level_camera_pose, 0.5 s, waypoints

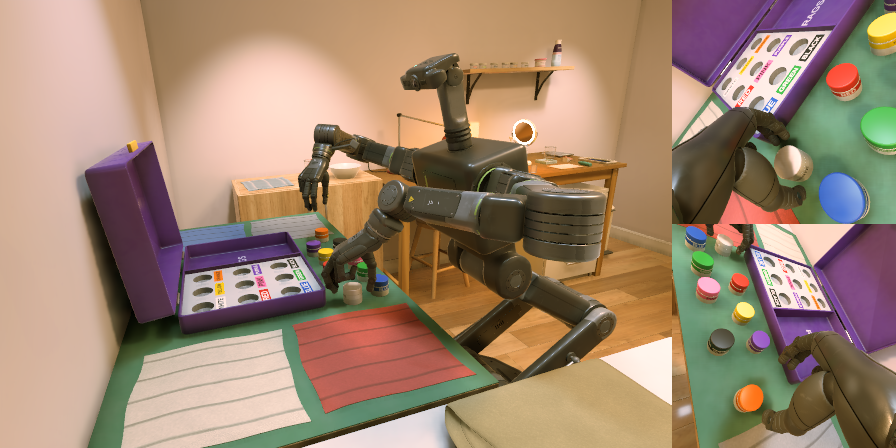R -67 316 1186, 0 100 0, -46 0 -89, 61, tips 15 9 124, 24 85 125, 6 85 125, -10 40 67, -22 39 60. L 18 402 793, 0 100 0, 99 0 -13, 61, tips 15 -9 124, 24 -85 125, 6 -85 125, -10 -40 66, -22 -39 60. Base. Camera 440, -1 31 95, 100 4 0
R483579546500600500454500411061t500500500i500500500m500500500r500500500l500500500 L505600448500600500599500487061t500500500i500500500m500500500r500500500l500500500 B500500500

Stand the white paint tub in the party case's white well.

R483579546500600500454500411062l501500500 L504600448500600500599500488040t500488500i500512500m500512500l501500501
